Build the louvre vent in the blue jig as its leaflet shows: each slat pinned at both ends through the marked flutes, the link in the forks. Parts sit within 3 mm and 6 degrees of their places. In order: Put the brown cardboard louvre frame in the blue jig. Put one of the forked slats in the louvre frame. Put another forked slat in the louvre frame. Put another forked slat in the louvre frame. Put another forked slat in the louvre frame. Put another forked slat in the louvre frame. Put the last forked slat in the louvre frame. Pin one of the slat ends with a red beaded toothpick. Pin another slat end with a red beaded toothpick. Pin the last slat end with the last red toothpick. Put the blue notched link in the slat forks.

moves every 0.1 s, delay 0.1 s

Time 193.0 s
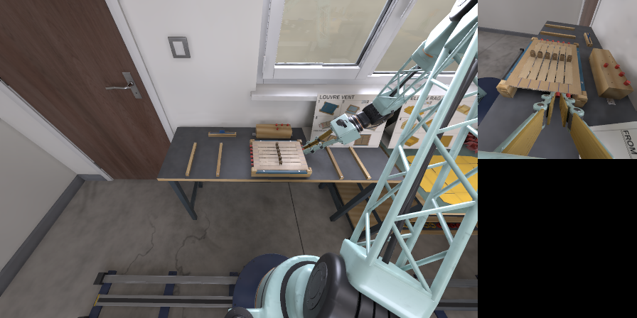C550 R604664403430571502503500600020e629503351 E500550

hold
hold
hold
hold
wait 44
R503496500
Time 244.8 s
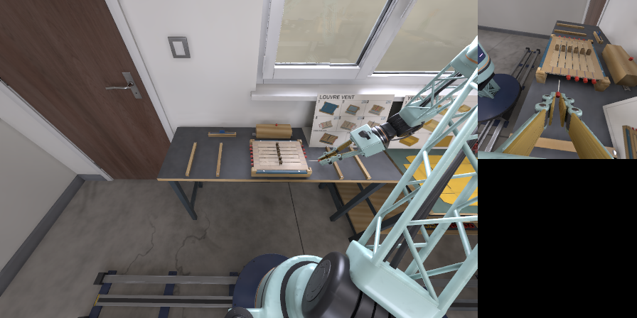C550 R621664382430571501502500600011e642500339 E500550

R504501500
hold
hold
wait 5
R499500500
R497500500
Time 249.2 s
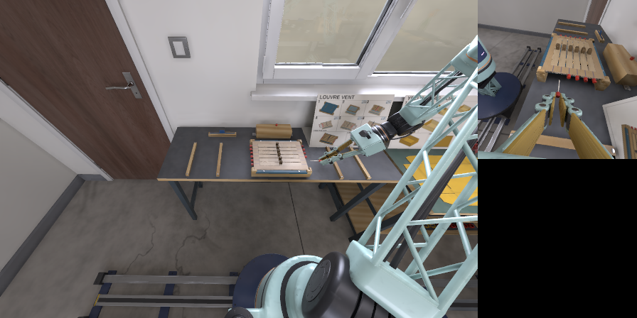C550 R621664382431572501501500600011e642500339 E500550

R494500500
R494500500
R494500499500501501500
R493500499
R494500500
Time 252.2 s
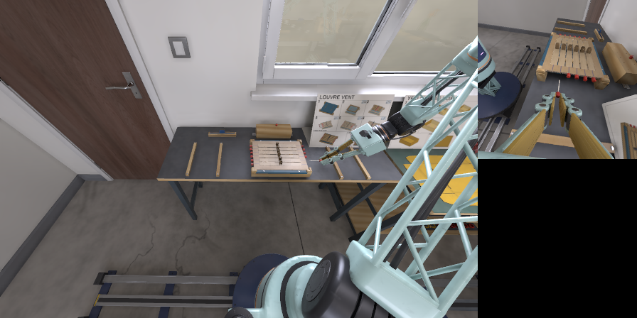C550 R622664382431573501502500600011e642500338 E500550

R494500500
R494500500
R494500500
R494500501
R495500501500501500500
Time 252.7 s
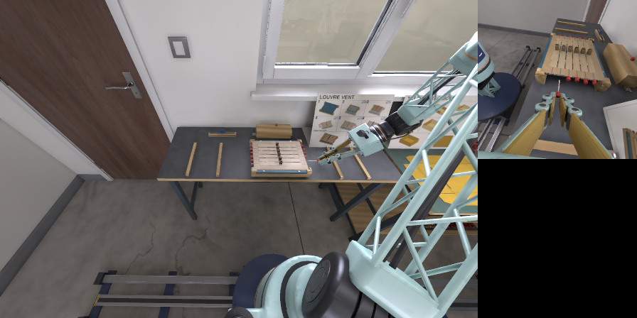C550 R619664382431573501502500600011e640499339 E500550

R494500500
R494500500
R494500500
R494500500
R494500499
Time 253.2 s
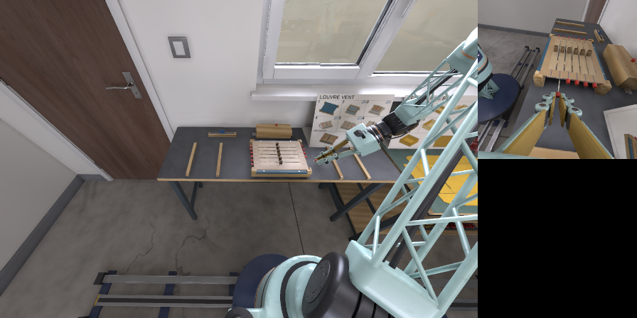C550 R616664383431573502503500600011e638498340 E500550

R494500500
R494500500
R494500500
R494500500
R494500500
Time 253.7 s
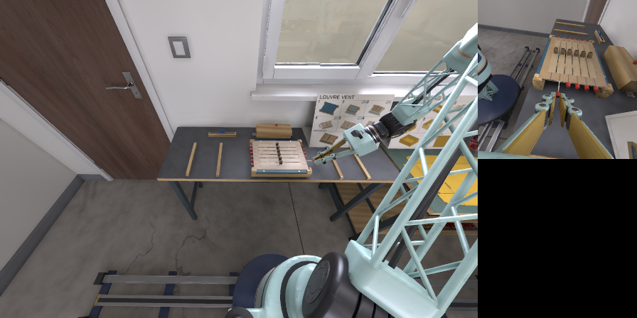C550 R613664383431573502503501600011e637497340 E500550

R494500500
R494500500
R494500500
R494500500
R495500500
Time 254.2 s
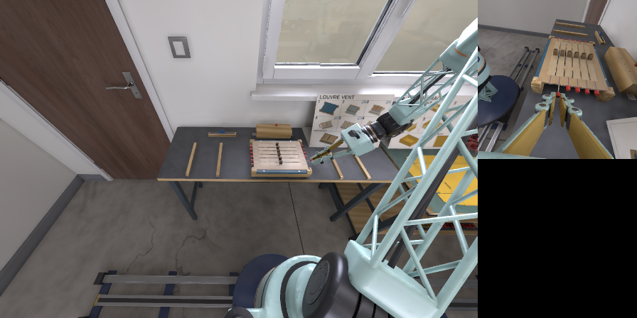C550 R609664383431573502503500600011e635497341 E500550

R495500500
R494500500
R494499500
R494499500
R494500500
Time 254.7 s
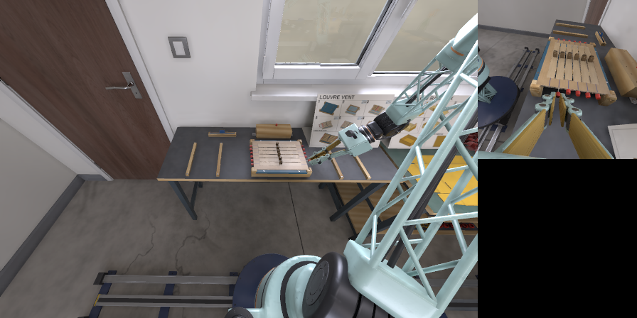C550 R606664383431573502503500600011e634496342 E500550

R494500500
R494500500
R494500500
R495500500
hold
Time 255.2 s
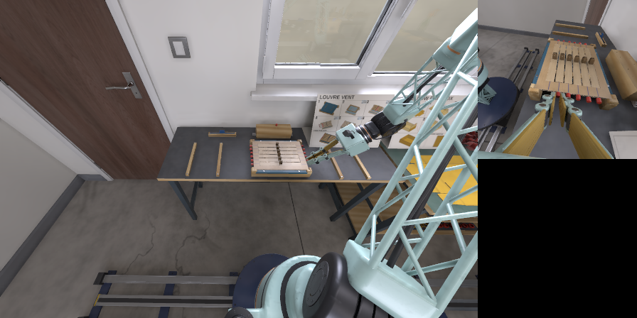C550 R603664383431573502503500600011e632495342 E500550

hold
hold
R500500500
hold
hold
hold
R500500500
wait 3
R500500500500500500510
R500500500500500500504
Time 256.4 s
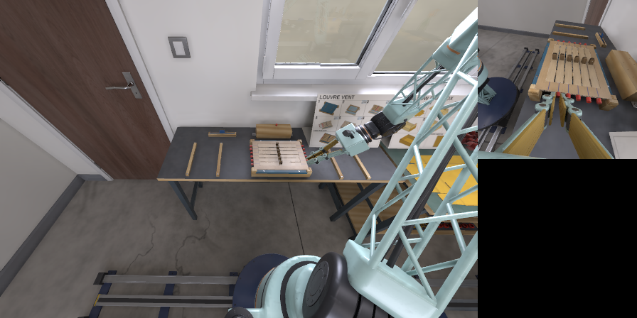C550 R603664383431573502503500600011e632495342 E500550

hold
hold
hold
hold
hold
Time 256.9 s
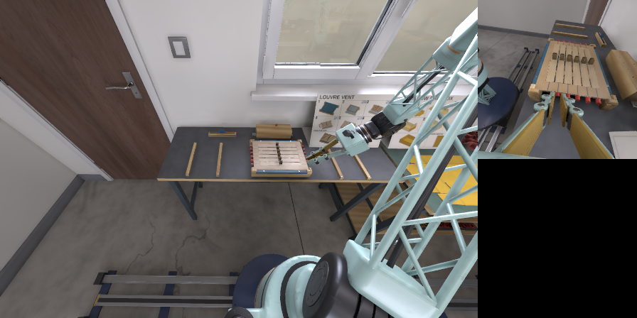C550 R603664383431573502503500600015e632495342 E500550

hold
R503495500
R505489500
R505477500
R501470502500499499509
R497471507500498495500
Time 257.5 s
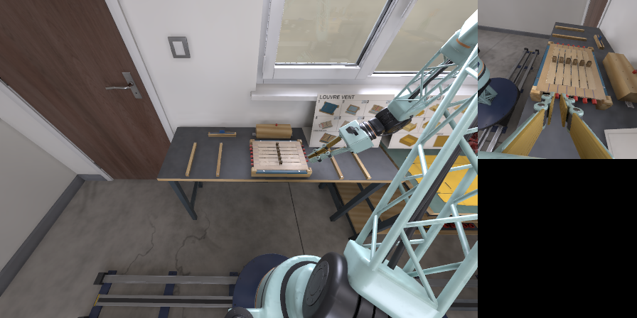C550 R605657383432573502503500600015e631492339 E500550

R492480513500496491500
R487489520501494487500
R484495526502492483500
R482497531502490479500
R481497534503490477500
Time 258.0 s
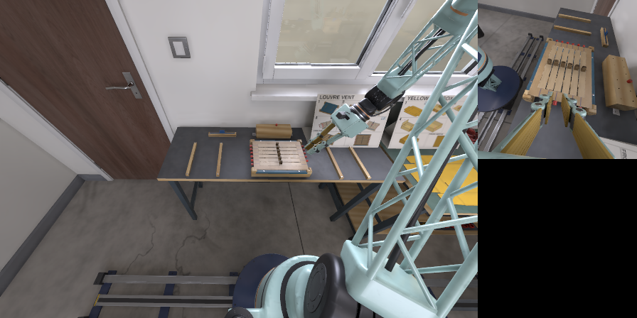C550 R600650392449586497493499600024e614480337 E500550

R480497536504490476500
R479497536505490475500
R479497536506490475500
R479496536507491477500
R480496535507491478500
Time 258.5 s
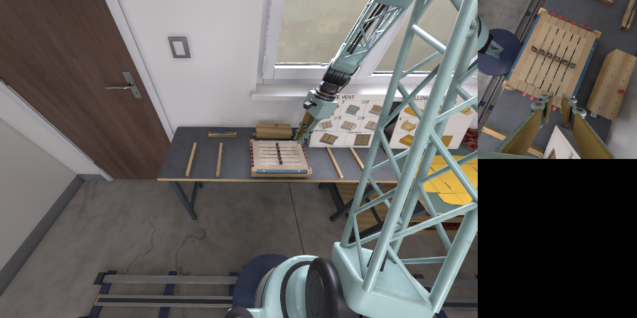C550 R590648411488599496475501597024e584473342 E500550

R481497533508491479500
R482497530509491480500
R484497528509492482500
R484498528509492483500
R484498528509492484500
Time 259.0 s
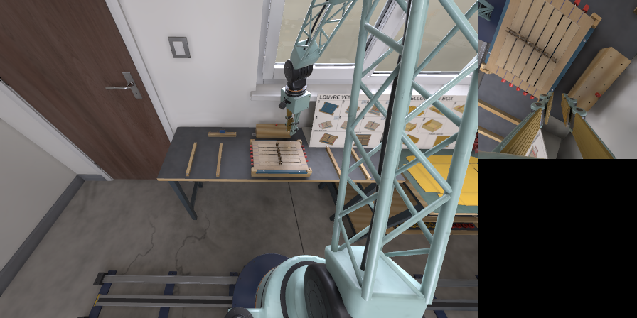C550 R581646427521597509460500592024e562472345 E500550

R485498527510492484500
R485497526510492485500
R485497527510492485500
R485497527511492484500
R485498527511492484500
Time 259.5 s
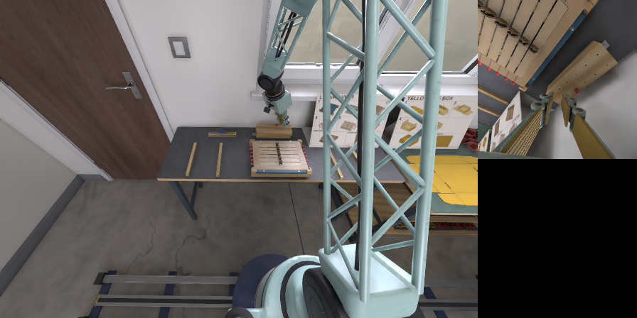C550 R574645441542587526448499585024e546476349 E500550

R485499525510492485500
R488504520508493488500
R492510515507495491500
R496512508505497495500
R499512503503498497500
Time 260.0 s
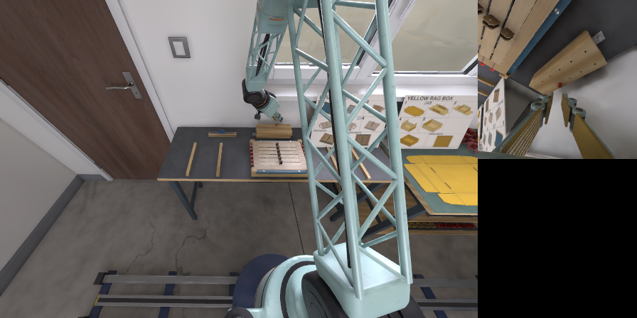C550 R567647452555572542439500579024e534484355 E500550

R500507500
hold
hold
R501500500
hold
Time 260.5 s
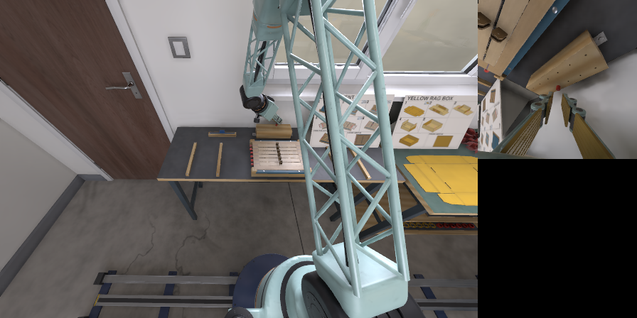C550 R567649452556571544438500578024e532487358 E500550

hold
hold
R500505500
R500510499
R500513500
R500510500
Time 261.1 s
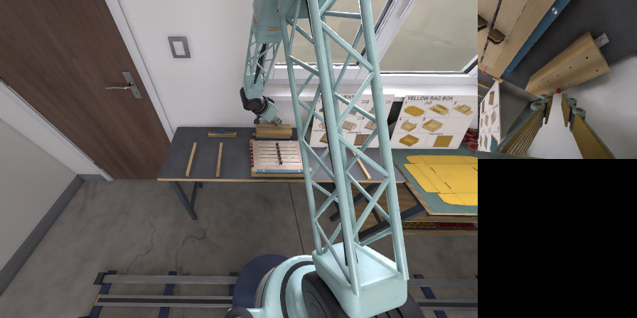C550 R567652452556571544438500578024e532488359 E500550

R500506500
hold
hold
R500501500500500500476
hold
hold
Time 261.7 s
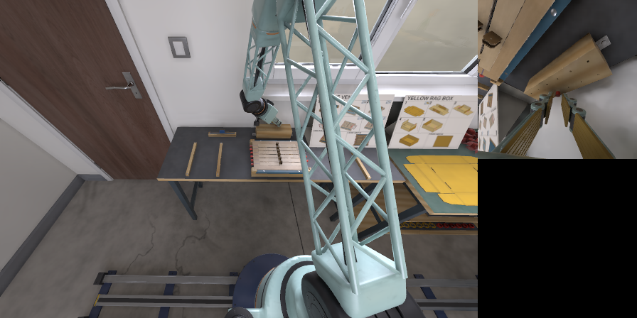C550 R567654452556571544438500578024e531490361 E500550

hold
hold
hold
hold
hold
R500491500
